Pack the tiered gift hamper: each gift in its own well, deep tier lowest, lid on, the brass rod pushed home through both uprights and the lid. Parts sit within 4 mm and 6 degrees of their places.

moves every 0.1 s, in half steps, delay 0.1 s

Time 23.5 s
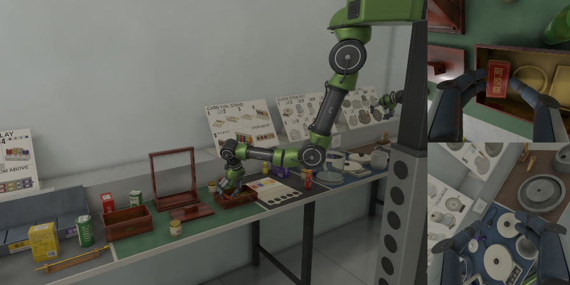C516 R736585673501571571586535463054t500464645i512535646m488535646e731594554 L509653565465594497585533542037t500527645i512472647m488473646e595592530

L502462499501502502500
L502446499502506506500
L503436505500518517500t500501500i500499500m500501500
L506432513499538530500t500502500
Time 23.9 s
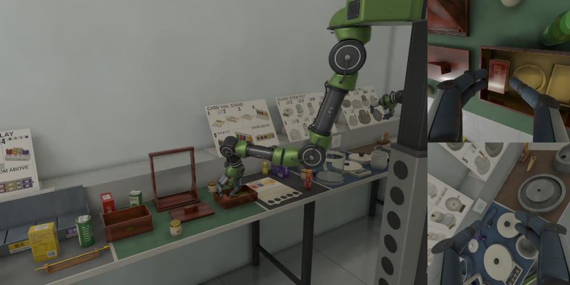C516 R736585673501571571586535463054t500464645i512535646m488535646e731594554 L509647565464593498585534540038t500527645i512473647m488470647e596593529

L508436526497554541500
L510444539494566543500
L512454552490574544500
L511464561484578540500
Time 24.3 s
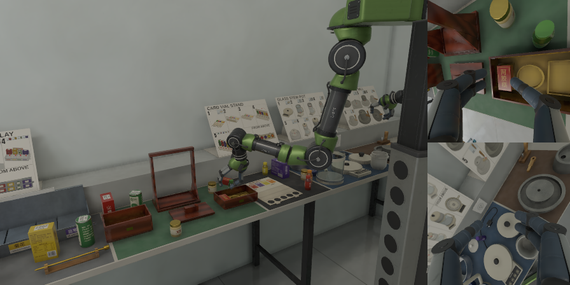C516 R736585673501571571586535463054t500464645i512535646m488535646e731594554 L510637570446584509584552515040t500529645i512472647m488471647e603594528

L512472565482580537500
L510478569479580532500
L511482571476580529500
L510488574474580528500
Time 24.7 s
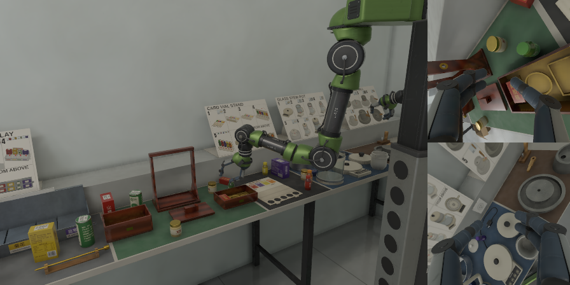C516 R736585673501571571586535463054t500464645i512535646m488535646e731594554 L510633581438574526570567474040t500529645i512472647m488471647e606595528

L509492575471580525500
L509496575467580523500
L509498575465580520500
L507502573464580518500
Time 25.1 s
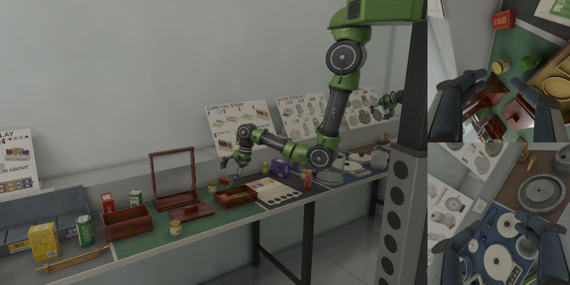C516 R736585673501571571586535463054t500464645i512535646m488535646e731594554 L511631593443572540541567438040t500529645i512472647m488471647e604594532

L506506574460578516500
L507510573458578513500
L506512571455576512500
L505518570453574509500
